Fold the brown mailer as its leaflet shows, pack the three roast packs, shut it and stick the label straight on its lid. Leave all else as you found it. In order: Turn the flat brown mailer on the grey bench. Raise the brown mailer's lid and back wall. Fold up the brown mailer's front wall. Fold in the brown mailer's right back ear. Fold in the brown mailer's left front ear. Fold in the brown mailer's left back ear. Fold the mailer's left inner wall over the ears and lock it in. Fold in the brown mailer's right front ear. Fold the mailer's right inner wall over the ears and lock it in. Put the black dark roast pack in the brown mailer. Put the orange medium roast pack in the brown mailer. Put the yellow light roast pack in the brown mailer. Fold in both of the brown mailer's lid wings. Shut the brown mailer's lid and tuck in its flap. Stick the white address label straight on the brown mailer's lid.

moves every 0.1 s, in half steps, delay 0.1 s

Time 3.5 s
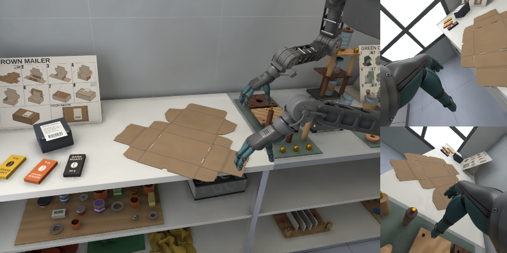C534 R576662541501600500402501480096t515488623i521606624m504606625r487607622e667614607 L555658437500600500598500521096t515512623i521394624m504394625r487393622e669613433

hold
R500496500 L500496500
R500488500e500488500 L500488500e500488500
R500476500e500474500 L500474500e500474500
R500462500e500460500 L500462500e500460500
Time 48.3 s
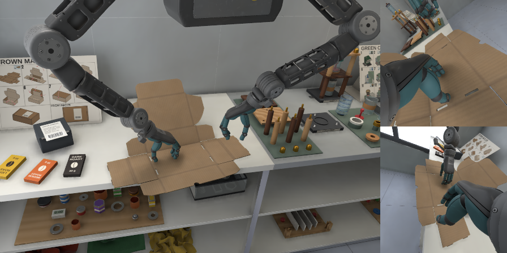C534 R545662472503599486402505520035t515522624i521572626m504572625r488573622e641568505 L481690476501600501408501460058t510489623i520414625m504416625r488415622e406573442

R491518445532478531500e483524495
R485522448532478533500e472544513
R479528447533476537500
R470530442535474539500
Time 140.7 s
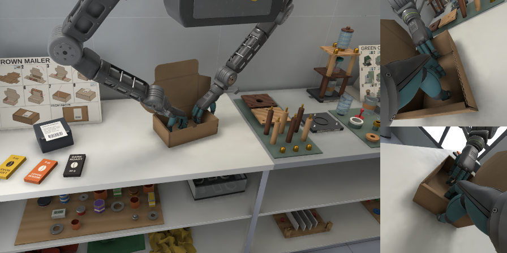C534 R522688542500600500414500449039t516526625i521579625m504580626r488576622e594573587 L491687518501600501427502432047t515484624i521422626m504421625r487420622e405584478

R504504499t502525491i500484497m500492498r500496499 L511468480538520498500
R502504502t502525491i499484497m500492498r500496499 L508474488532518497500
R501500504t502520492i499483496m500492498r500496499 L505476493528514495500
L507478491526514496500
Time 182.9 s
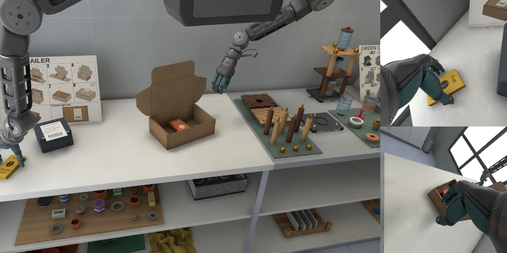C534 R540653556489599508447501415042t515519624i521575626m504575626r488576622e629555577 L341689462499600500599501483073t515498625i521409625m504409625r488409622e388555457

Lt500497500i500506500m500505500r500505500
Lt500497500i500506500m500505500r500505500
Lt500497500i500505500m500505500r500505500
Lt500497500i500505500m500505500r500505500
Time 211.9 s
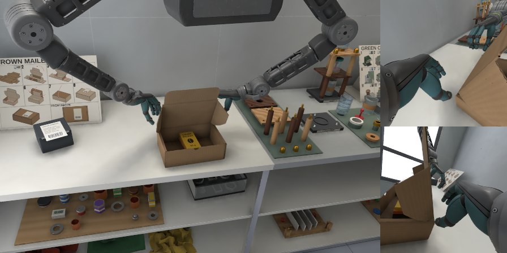C534 R527665521450585480414454521050t515514624i521579626m504579626r488579622e637576529 L468665510543590499466515407050t515486625i521421625m504421625r488420622e396561445

R511498472503530504500 L516496453543518493500
R510500474502524502500 L516496461538516496500
R507502479502518502500 L511498470530512497500
R503502491502510502500 L506498487516506497500
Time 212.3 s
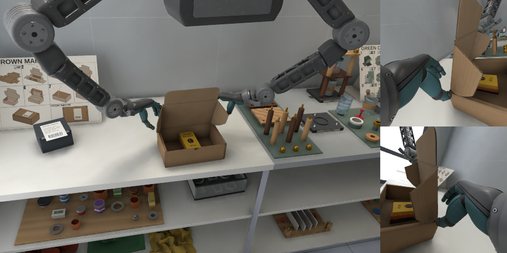C534 R529665516446584491420452537050t515514624i521579626m504579626r488579622e637574509 L471664501548586518456542421050t515486625i521421625m504421625r488420622e399561440

R501500496 L503500495506502499500
hold
hold
R490504491 L510502500
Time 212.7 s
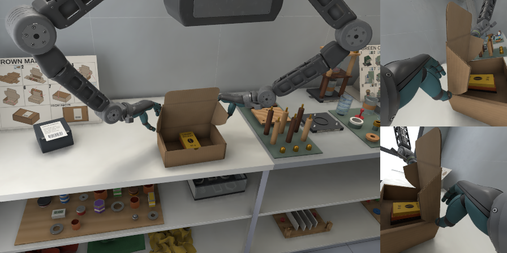C534 R530665515445583494422451540050t515514624i521579626m504579626r488579622e636573504 L471664500549584524454548425050t515486625i521421625m504421625r488420622e400562439

R483506485 L522504500
R479506483 L528506499
R482504487 L524506500500502500500
R482506491 L520506501
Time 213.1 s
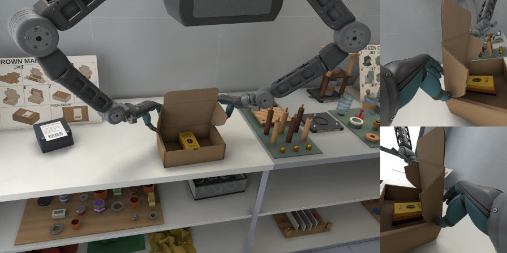C534 R527666513445583494422451540051t515514624i521579626m504579626r488579622e635575503 L475665500549584523454548425050t514486625i521421625m504421625r488420622e402563439

R485508492500502500500t501501500 L516508501t501499500
R489510498 L511510502
R496514501500500500500 L503512504
R502516502 L498516502t502498500
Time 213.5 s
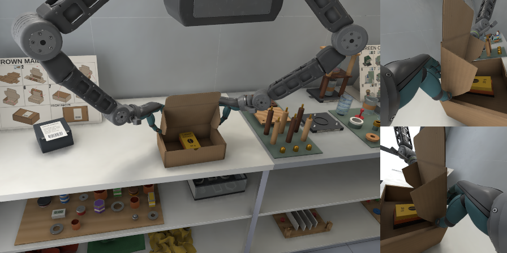C534 R524668511445583495423451541051t514513624i521579626m504579626r488579622e632576501 L478666500550584523453548426051t514487624i521421625m504421625r488420622e403566439

R504518501502496500500t501500500 L496516499502502500500
R504516499 L497514496
Rt499494501 Lt500503500
Rt498491502 Lt499506500
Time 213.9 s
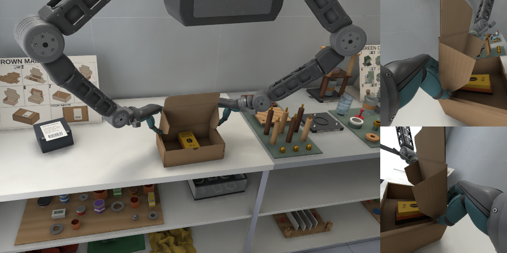C534 R525669512445584494422451539043t517521623i521579626m504579626r488579622e632577502 L477668500550584523453549427045t517481624i521421625m504421625r488420622e404567439

Rt498489502 Lt499507500
R500510498502498502500t497487502 L500504500t499509501
R497510496511490502500t497486501 L498496500t498509501
R497510494521482503500t497485501 L496490501t498510501
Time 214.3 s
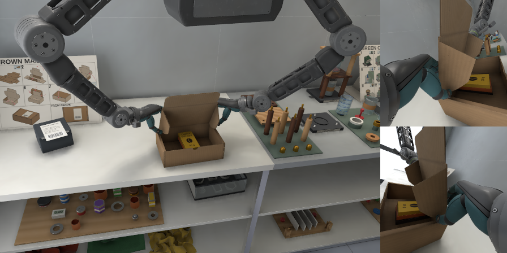C534 R525669512445583494421451538043t517522624i521579626m504579626r488579622e632577503 L478668500550584523453548427045t516481624i521421625m504421625r488420622e404567439

R497508494523478504500t496483501 L490492502t498509501
R501508492521478503500t496482501 L488500500
R503510493516482501500t495481500 L488510498
R505512493514484500500t494480500 L489516496
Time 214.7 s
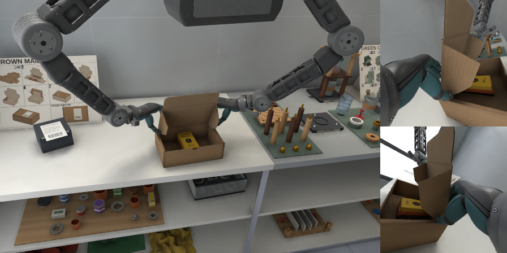C534 R524668511444583498419445519045t518520624i520580626m504579626r488579622e633579507 L476667500550583523453549426051t518487625i521421625m504421625r488420622e403566439

R505512491516480499500t494479500i501499500 L493516497t495505500
R504512489520472501500t493478500 Lt493508500
R506512487524468500500t493478499i502498500 Lt492510500
R508514487524466498500t493478499 Lt491511499
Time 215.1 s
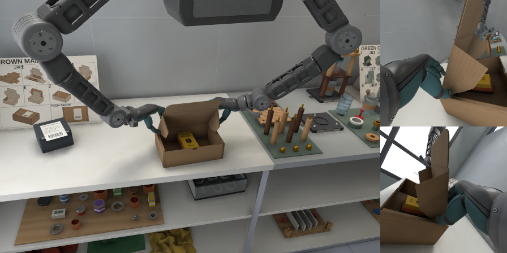C534 R523668509443582500418443498047t517518625i520580625m504579626r488579622e633579514 L475668500550583523453548426046t519482624i521421625m504421625r488420622e403566440

R508516487524464496500t492478498 Lt490512499
R508516488521464494500t493477498i503497500 Lt489513499
R508518488520466488500t493476498 Lt489513500
R509518490519470483500t497492500i502498500m500498499r500495500 Lt488514500
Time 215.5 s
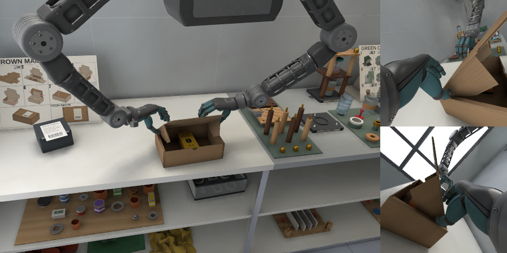C534 R523668507445584499420447472048t516517624i520580625m504579626r488579622e633580526 L476668499550583523453548426046t518482623i521421625m504421625r488420622e403566440

R509518494516480485500t499501500i501496500m500497499 Lt488515500
Rt499502500 Lt488515500
Lt487515499
Lt488516499
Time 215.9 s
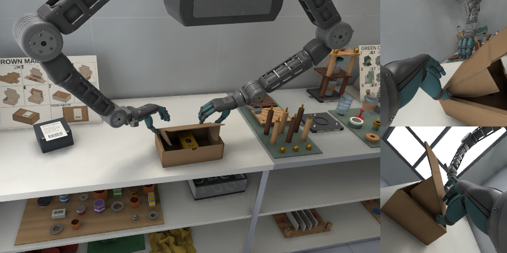C534 R523669506450587500420453463044t517521624i518584625m504577625r488575622e633581531 L476668500551583523453548426047t516483624i521421625m504421625r488420622e403566440

hold
R506512497505494491500t498496500i503493500 L494504499t488516499
R503514495508492488500t498494501i503494500m500501501 L491498497500500502500t488517499
R501514496511490484500t498493501i503494500m500501500 L483494497
R503514493513488480500t498494501i502490500m500499500r500498499 L477488496500500500500
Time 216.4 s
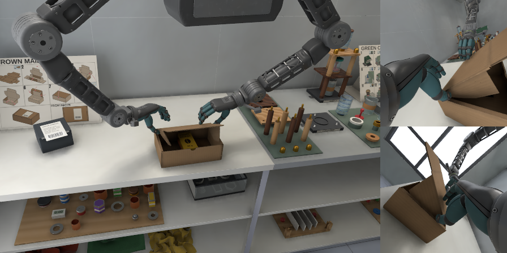C534 R523669506452588500419456460044t517522623i519587625m504577625r488575622e632581533 L476667499550583523453548426050t513486624i521421625m504421625r488420622e403566439

R503516495514488475500i502490500m500502500r500505499 L476470502496504499500t493512499
R497508496512488474500t499497500r500506500 L484454513490508500500t498507499
R493502497511492472500i501500500 L502454522476504504500t505494501
R494502501510498472500t500498500i500501500 L516468524463496510500t509488501
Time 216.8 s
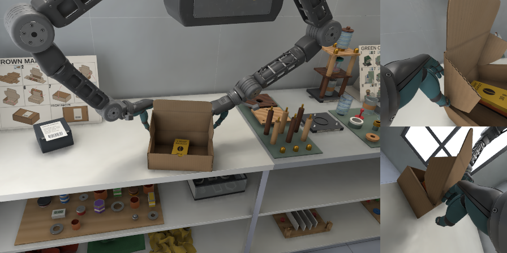C534 R523671505466594504417472451047t515516624i521578625m504578625r488578621e627582546 L472662500551584518451546426064t505500623i521421625m504421625r488420622e397560441

R495502497508502472500e458514540 L532486519456490516500t508488501
R495502497508506472500i500501500 L537500516453486522500t506491500
R494502501506508475500 L540508520453484524500t503496500
R498500498505508479500 L541510515456482528500
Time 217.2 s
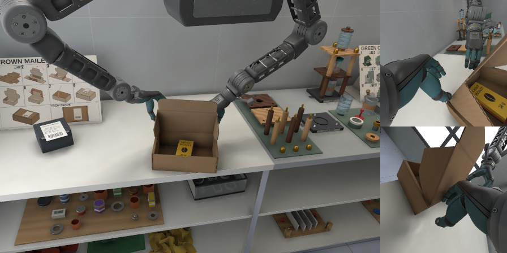C534 R523672505485598511413492451049t515515624i521579625m504579625r488580622e619585555 L477658503541591496453518414051t514487624i521421625m504421625r488420622e394557445

L541512513462480529500
R498500500 L543512513466474530500
L541514513471468533500
L539512514475464535500
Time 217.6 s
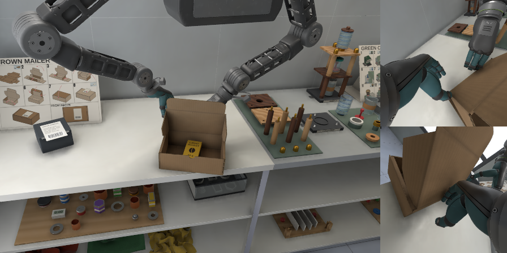C534 R523672505494599513411501454050t515515624i521579625m504579625r488580622e616587555 L484660505526593475466484407050t515486624i521421625m504421625r488420622e402569444

L538512512479460534500
L537514512481456534500e608570488
L536520508485456531500
L531530505488458526500
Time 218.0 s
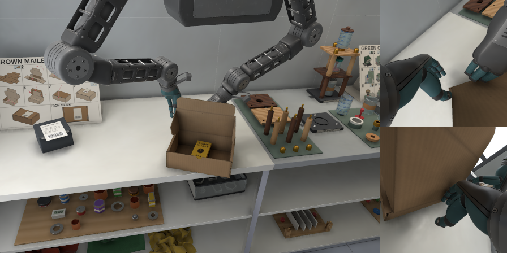C534 R523672505494599513411501454050t515515624i521579625m504579625r488580622e616587555 L492663508513593465498465406050t515486624i521421625m504421625r488420622e422584440

L521544494497468517500
L511550490504482510500
L502536489505494503500
L501516496
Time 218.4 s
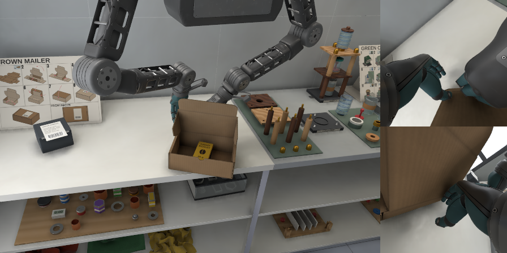C534 R523672505494599513411501454050t515515624i521579625m504579625r488580622e616587555 L496670507509593464524463410050t515486624i521421625m504421625r488420622e438590438

L500504500502500500500
hold
hold
R511498502 L481490519500502500500t500506500i500494500m500494500r500494500
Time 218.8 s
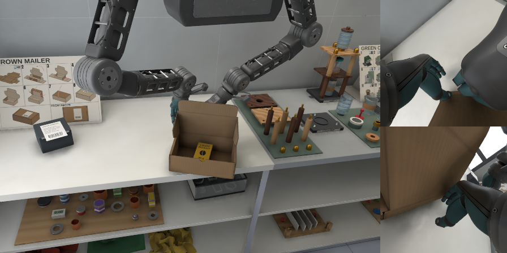C534 R523672505494599513411501454050t515515624i521579625m504579625r488580622e616587555 L496673507509593466525464410050t515486624i521421625m504421625r488420622e438590438

R521494507 L461484535502508500500t500515500i500485500m500485500r500485500
R532488511 L452482530510524498500
R537486514 L456484505513542496500
R539482514498500502500 L458486489517552495500
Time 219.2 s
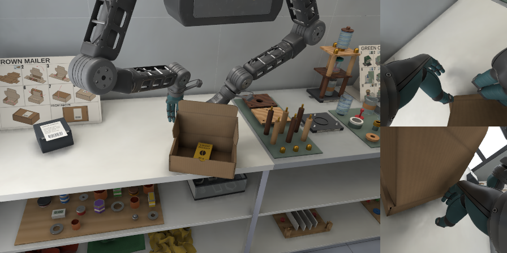C534 R526671507494599513411501454050t515515624i521579625m504579625r488580622e620584555 L491670512507594468519467408074t515498625i521408626m504408625r488407622e432589440

R536478520497500505500 L457488487519556495500
R531474525493502507500 L457488485519554495500
R529474528491502510500 L457488483517554493500
R525472528490502512500 L462490478517554493500
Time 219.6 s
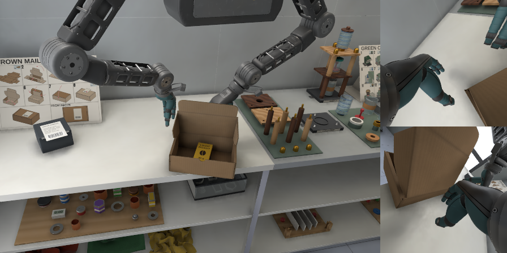C534 R534666510491599511411497454050t515515624i521579625m504579625r488580622e628577557 L482667510500598479481479404079t515501624i521406625m504406625r488405622e414579441

R525472528492502512500 L463492476517554495500
R525470528492502512500 L467492459514554498500
R525472528492500512500 L466492445510556500500
R523472531490500512500 L471494426507556503500
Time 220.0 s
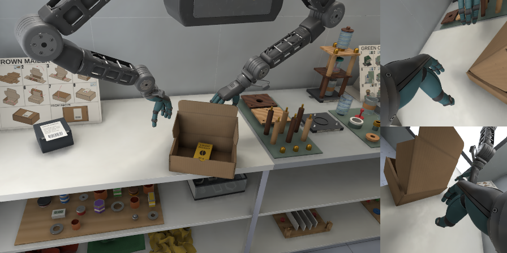C534 R539660516483598505411487456050t515515624i521579625m504579625r488580622e635567559 L474665505497600491446491416079t515501624i521406625m504406625r488405622e400566444

R523472529490502512500 L477498413507556505500
R525470528490502512500 L484500403505556507500
R525470528492502512500 L485500401505558507500
R525472530492500512500 L484500405505556507500
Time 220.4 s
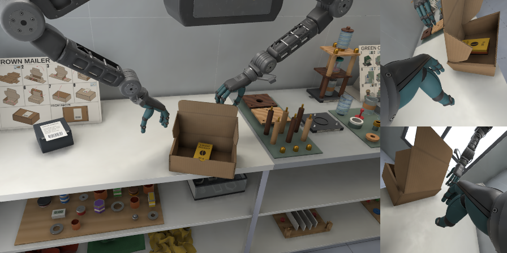C534 R543654521475597498412477458050t515515624i521579625m504579625r488580622e640557561 L469665488491600498418492444079t515501624i521406625m504406625r488405622e392555446

R525472528492500512500 L484500405505556507500
R525472528492502512500 L495500408505556507500
R525472528490502512500 L508502414507558505500
R525472528490502512500 L537506421510556500500
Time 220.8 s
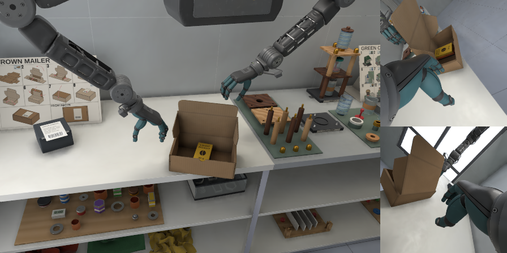C534 R548648527467594493415467460050t515515624i521579625m504579625r488580622e644547561 L466665470487599507403489480079t515501624i521406625m504406625r488405622e389548447

R525472530492500512500 L563510431513556496500
R525472528492500512500 L591514436513556492500
R525472528490502512500 L601518447513554492500
R523472529490502512500 L609530459511544494500e545594517
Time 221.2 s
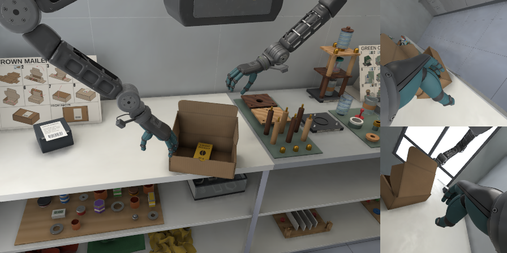C534 R553642533459590488417457463050t515515624i521579625m504579625r488580622e647540560 L478666455494598519402491518079t515501624i521406625m504406625r488405622e392555446

R525472528492502512500 L614540469507530495500
R525472528492500512500 L617554484504516497500
R525474528492502512500 L614560493
R520478525491502510500 L597556500
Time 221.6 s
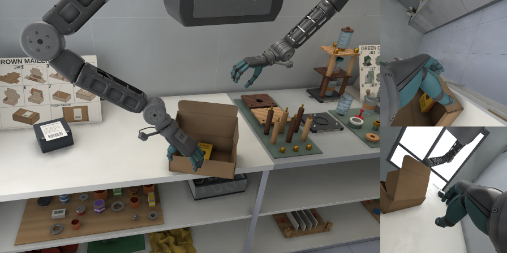C534 R557636538452586482421448467050t515515624i521579625m504579625r488580622e649534558 L501674449503597526409492540079t515501624i521406625m504406625r488405622e404575449

R515482518493500507500 L573544500
R506490509497500505500 L538524500
hold
L500500500
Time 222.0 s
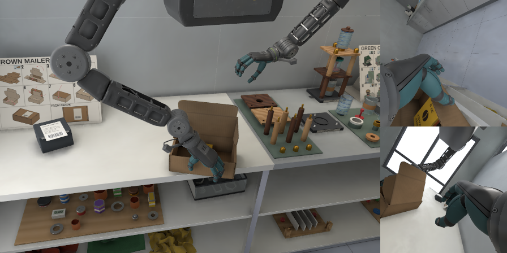C534 R560632542447582479424443470050t515515624i521579625m504579625r488580622e650532557 L516683449503597526409492540079t515501624i521406625m504406625r488405622e418587449

hold
hold
hold
L500502510
L501502520
